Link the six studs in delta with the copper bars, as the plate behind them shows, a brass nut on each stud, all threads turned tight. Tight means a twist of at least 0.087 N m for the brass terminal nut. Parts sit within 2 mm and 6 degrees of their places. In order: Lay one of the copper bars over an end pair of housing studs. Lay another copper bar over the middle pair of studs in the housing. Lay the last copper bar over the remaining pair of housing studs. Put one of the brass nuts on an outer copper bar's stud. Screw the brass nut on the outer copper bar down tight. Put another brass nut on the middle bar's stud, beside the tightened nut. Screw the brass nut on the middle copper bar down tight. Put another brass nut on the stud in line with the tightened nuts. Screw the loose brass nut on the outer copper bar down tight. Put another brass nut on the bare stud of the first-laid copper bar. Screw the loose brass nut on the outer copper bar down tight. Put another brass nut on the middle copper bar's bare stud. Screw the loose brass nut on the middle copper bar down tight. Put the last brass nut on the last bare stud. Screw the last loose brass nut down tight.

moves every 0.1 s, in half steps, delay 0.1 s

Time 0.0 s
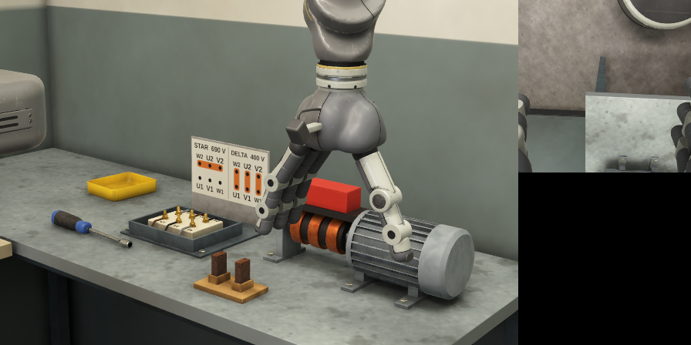C515 R527582501500600500423500563152t500408676i530590678m500590678r470590678e470433487

hold
B504500500
B513500500
B525500500
B537500500
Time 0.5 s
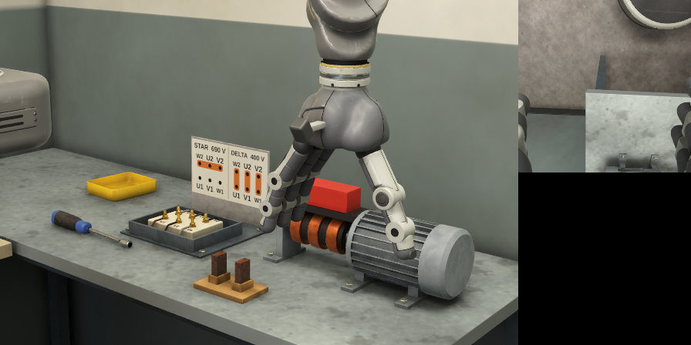C515 R529582503500600500423500563152t500408676i530590678m500590678r470590678e472433489

B547500499
B554500499
B559500499
B561500500
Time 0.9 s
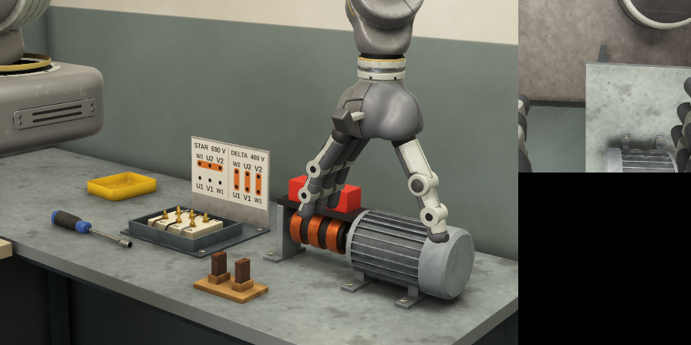C515 R543582520500600500423500564152t500408676i530590678m500590678r470590678e484433504

B561500500
B558500499
B552500499
B543500500
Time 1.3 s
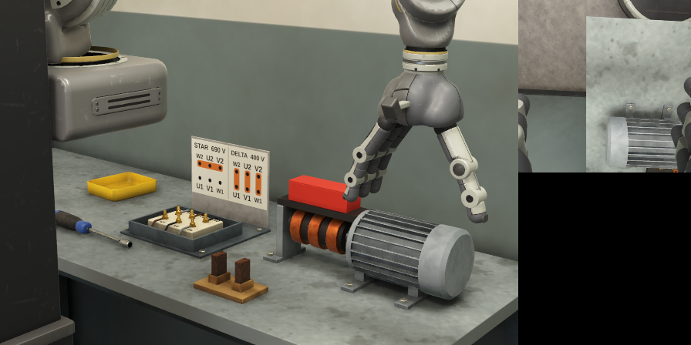C515 R560582541500600500423500564152t500408676i530590678m500590678r470590678e502433525

B533500500
B521500500
B509500500
hold
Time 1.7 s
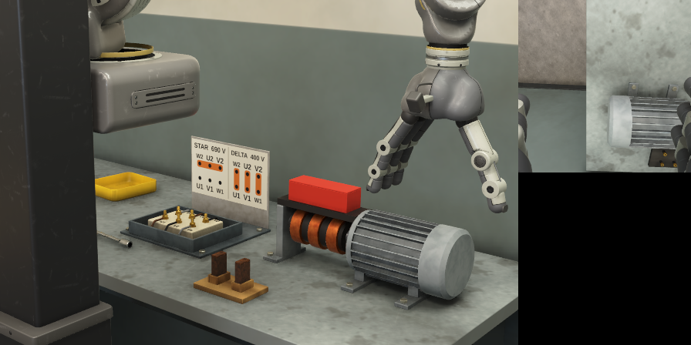C515 R568583551500600500423500564152t500408676i530590678m500590678r470590678e512433537

hold
hold
hold
hold
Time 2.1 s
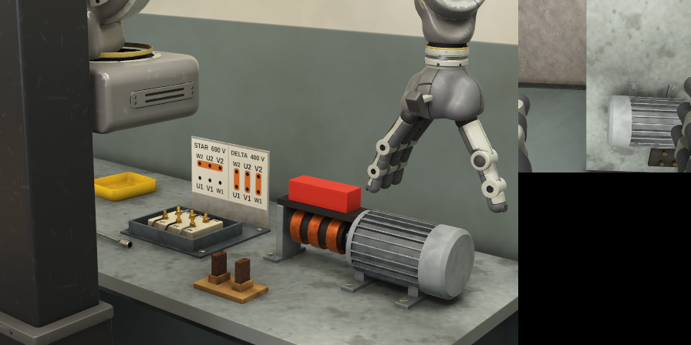C515 R568582550500600500423500564152t500408676i530590678m500590678r470590678e512433537

hold
hold
Ri500505498r500505498
Ri500516492r500516492
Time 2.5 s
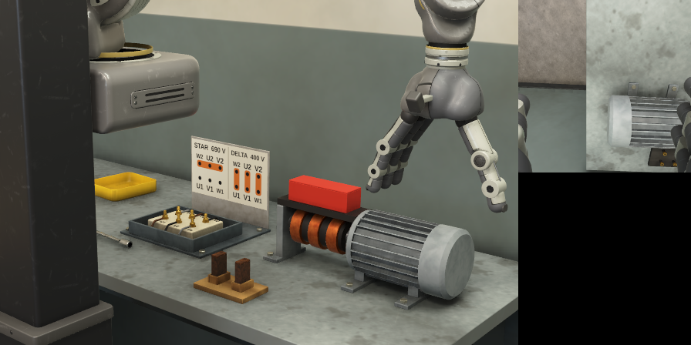C515 R568582550500600500423500564152t500408676i530590678m500590678r470590678e512433537

Ri500522488r500522488
Ri500522486r500522486
Ri500516489r500516489
Ri500512491r500512491
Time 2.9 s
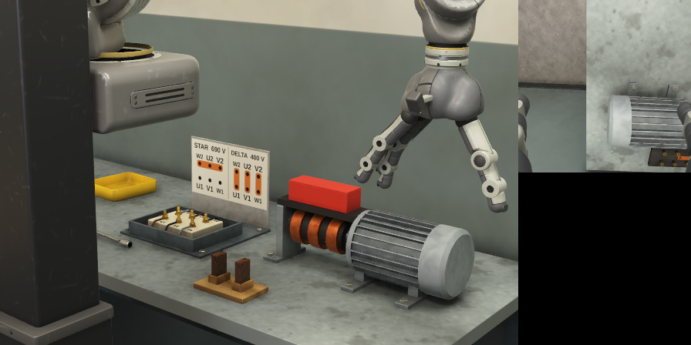C515 R568582550500600500423500564152t500407676i530614665m500590678r470614665e512433537

Ri500508494r500508494
Ri500505496r500505496
hold
R500498506
R499494513t500503500m500497500
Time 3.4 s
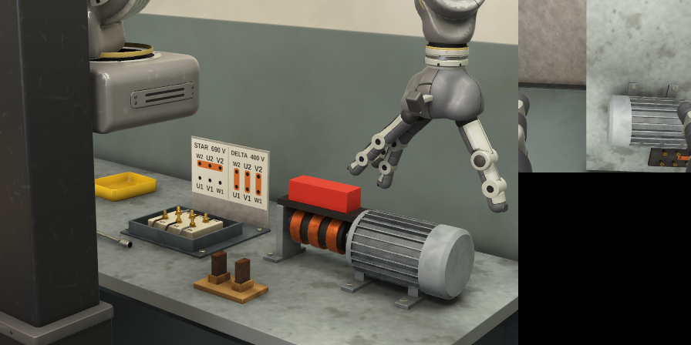C515 R568582550500600500423500564152t500407676i530624657m500590678r470624657e512433537

R498492523t500512500m500489500
R496494531m500489500
R496496540t500510499m500490499
R495498547t500508499m500490499
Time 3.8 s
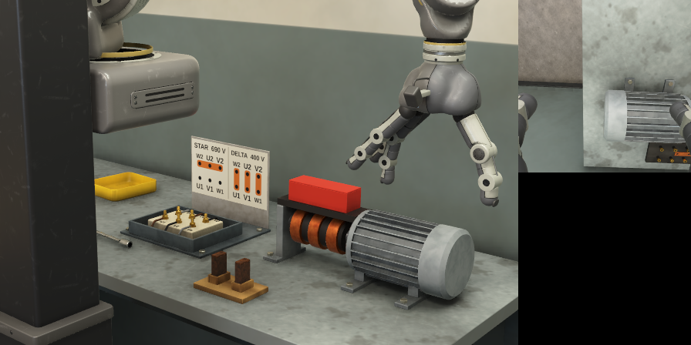C515 R568581555500600500423500564140t500417677i530624657m500580679r470624657e511433539

R493500553t500507500m500489500
R493500556t500507500m500488500
R493500556t500507500m500488500
R492502557500502500500t500507500m500488500
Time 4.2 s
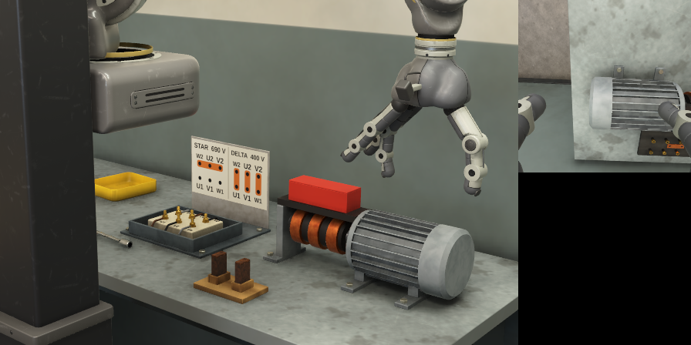C515 R567581566500600500423500564118t500426676i530624657m500567678r470624657e511433545

R490504556t500507500m500488500
R490504556500502500500t500508499m500488500
R490506556t500509500m500488496
R489506557500502500500t500510500m500488490
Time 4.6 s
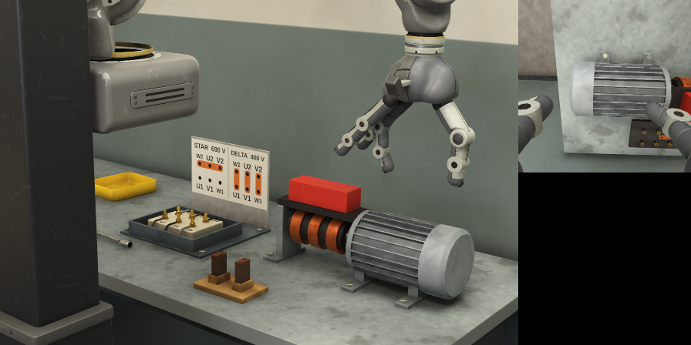C515 R565582579500600499424500565095t500434676i530624657m500552678r470624657e512434552

R487506556501504499500t500510500m500487483
R489506554503504500500t500510500m500489487
R487506553501504501500t500509500m500489493
R487508556500504500500t500511493m500490498
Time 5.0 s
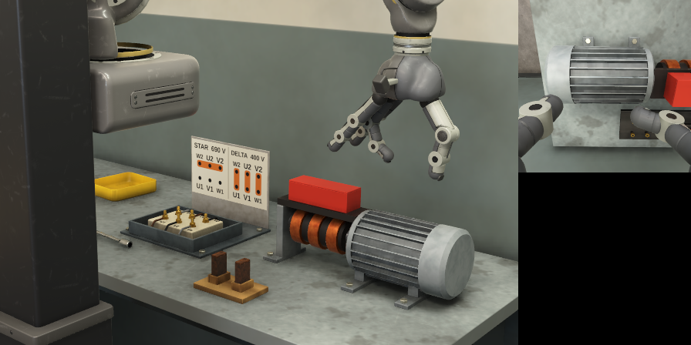C515 R563583592500600500426500567066t500445676i530624657m500534662r470624657e512436559

R487508556500504500500t500512488m500488499
R486508555500504500500t500511484m500494499
R484510553t500512487m500495499
R484510553501504499500t500509493m500498500
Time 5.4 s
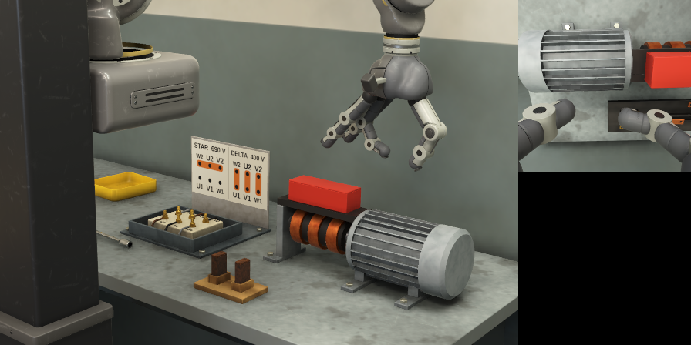C515 R559585606500600499428500570038t500461663i530624657m500522660r470624657e512439569

R484510553t500507497m500498500
R484512553500504500500t500506500
R484512553500504500500t500505501
R483512552500504500500t500507501
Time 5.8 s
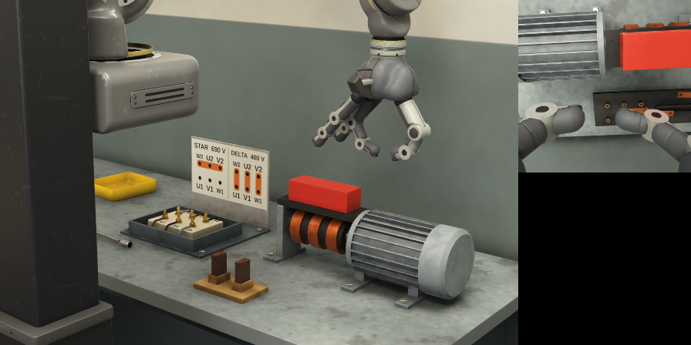C515 R557587616500600500430500572027t500470657i530624657m500520660r470624657e512441574

R483512552500504500500
R481512551503504500500t500500499
R480514552503504500500t500501498i500498501m500496498r500498501
R479514551500504500500t500502500i500500499m500500501r500500499
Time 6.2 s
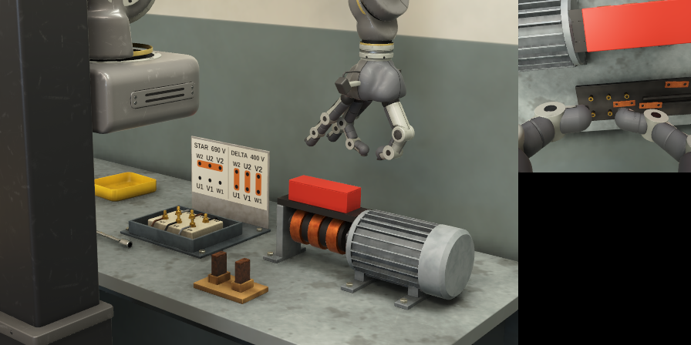C515 R553590628500600500433500574022t500475658i530624657m500520660r470624657e511445582

R480514552t500502500i500500501m500497499r500500501
R479516551500502500500t500502501i500502499m500502501r500502499
R478516548
R477518547501502499500
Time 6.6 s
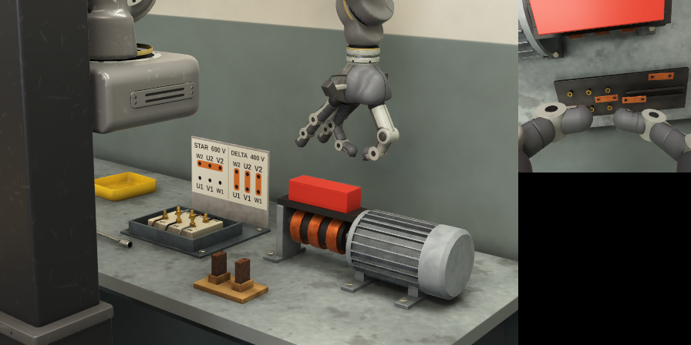C515 R549594640500600499434500575018t500477658i530624657m500518659r470624657e510449590

R477520547501502499500
R476520548500502500500
R474522547
R472524543
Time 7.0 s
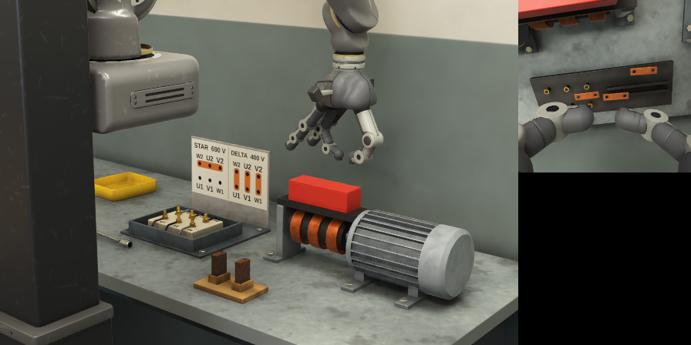C515 R543599652500600499436501577019t500477658i530625657m500520660r470625657e507455599

R471526538
R469528534
R470528530503500500500
R474530523
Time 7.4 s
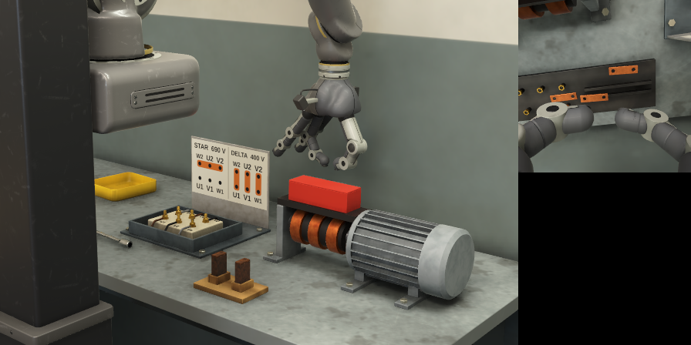C515 R537604659500600499436501577019t500477658i530625657m500520660r470625657e505460604

R479530514
R485528505
R492522503
R496518499
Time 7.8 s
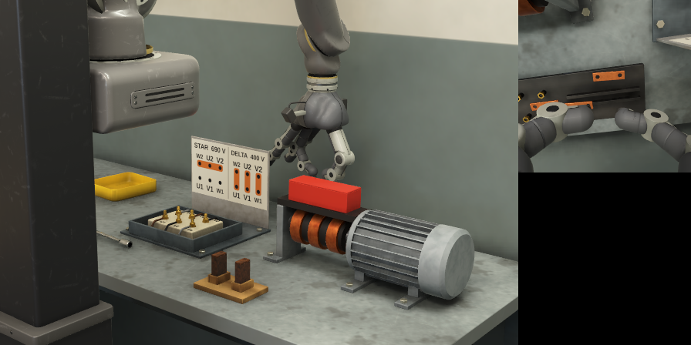C515 R533611663500600500436500577019t500477658i530625657m500520660r470625657e504464608

R499510499
hold
R500500500
Rt500501499m500498499
Rt500504498i500498502m500494497r500498502
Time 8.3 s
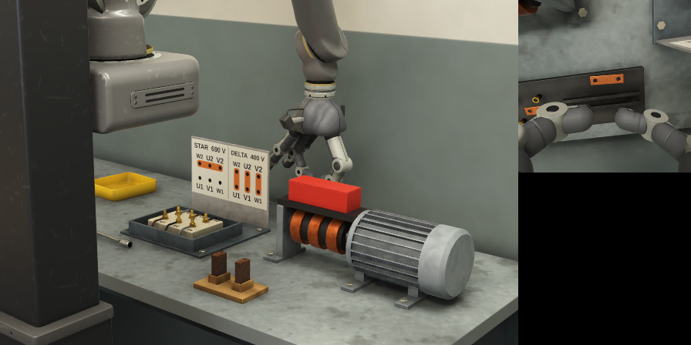C515 R532613663500600500436500577019t500477658i530625657m500520660r470625657e505466609

Rt500501499i500499500m500498499r500499500
Rt500504499i500497502m500495498r500497502
Rt500500501i500502498m500502502r500502498
hold
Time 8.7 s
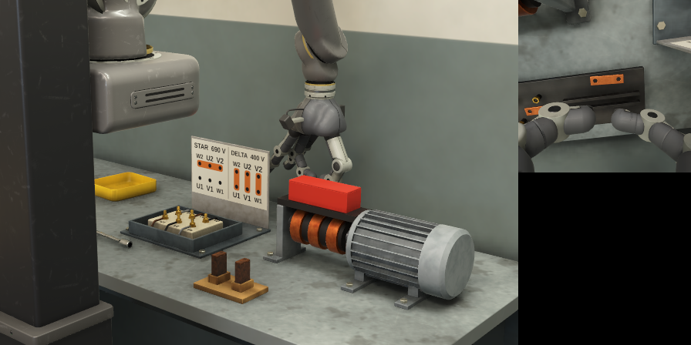C515 R532613663500600500436500577012t500480657i530619662m500515658r470619662e505466609

Ri500508493r500508493
R500496500i500505496r500505496
R499488501
R496492502499498501500
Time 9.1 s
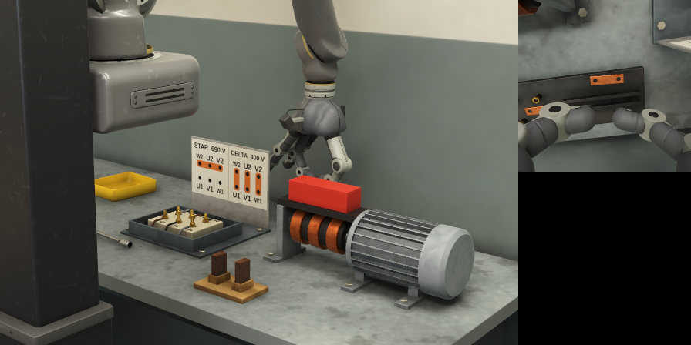C515 R532613663500600500436500577015t500480658i530624657m500518660r470624657e505465609

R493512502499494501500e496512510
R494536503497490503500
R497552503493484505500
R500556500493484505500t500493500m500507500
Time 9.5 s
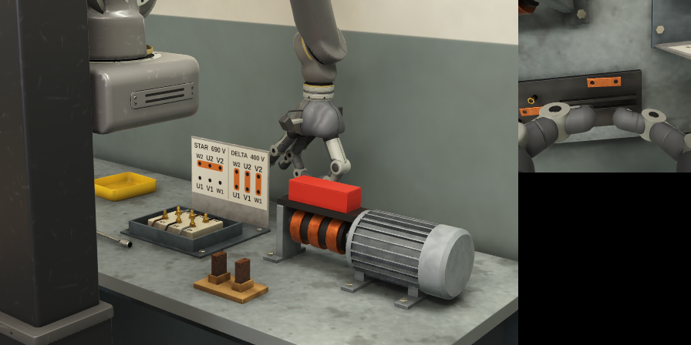C515 R531615664499600499432500574015t500480658i530625657m500518660r470625657e505468611

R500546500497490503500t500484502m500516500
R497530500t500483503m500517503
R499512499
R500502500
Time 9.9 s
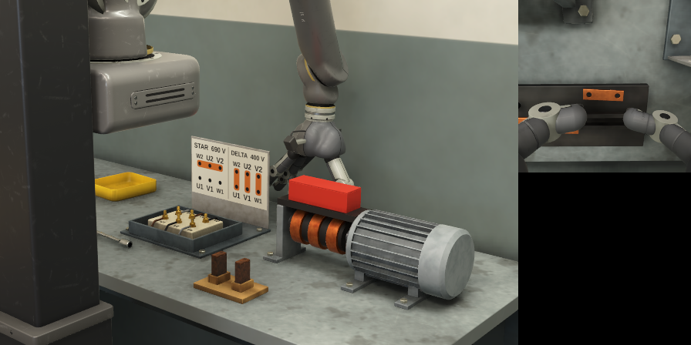C515 R530626664496600496427500568040t500468659i530625656m500531661r470625656e507477613

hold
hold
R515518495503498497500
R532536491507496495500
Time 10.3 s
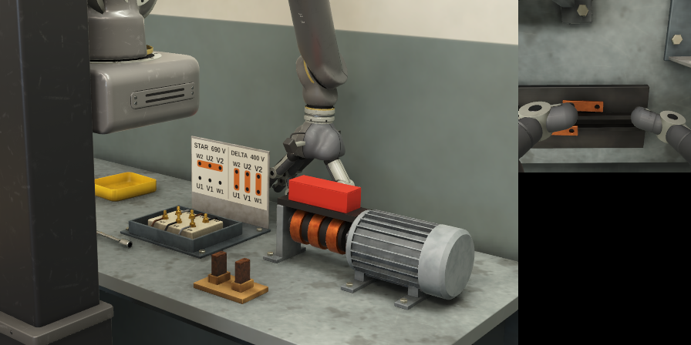C515 R530626664497600496427500568052t500462661i530625656m500536663r470625656e507478613

R535542488506496497500
R528536493506496497500
R512528495
R503518500
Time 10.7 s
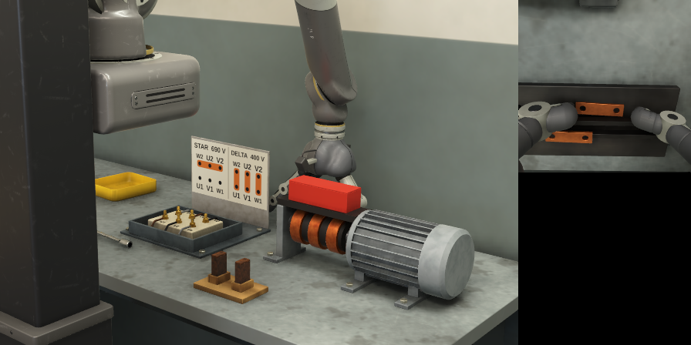C515 R537634662499600500425500566052t500461661i530625656m500536663r470625656e511484612

R500510500
R500506500t500500499
Rt500506497m500495497
hold
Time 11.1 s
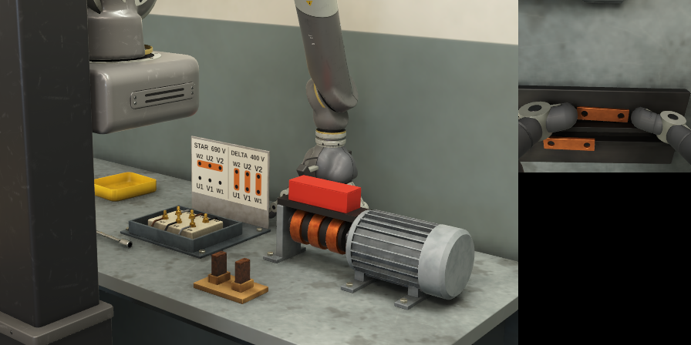C515 R538637662500600500425500566052t500462660i530625656m500536662r470625656e512486613

Rm500495498
Rt500499501m500499500
Ri500498502m500497499r500498502
Rt500501501i500493506m500495499r500493506
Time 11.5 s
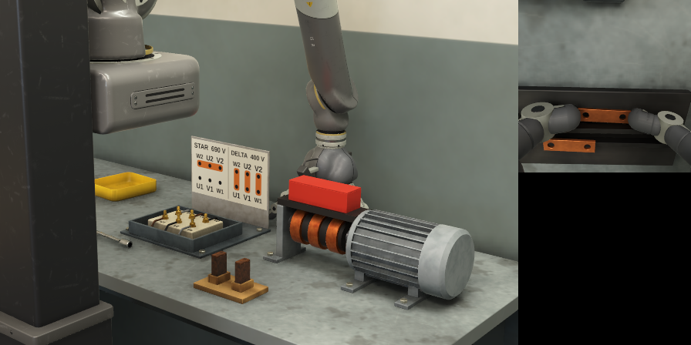C515 R538637662500600500425500566045t500465658i530625656m500533660r470625656e512486613

R500498500
R500492500t500503499i500493506m500495499r500493506
R500486500t500503498i500492506r500492506
R500482500i500492506r500492506
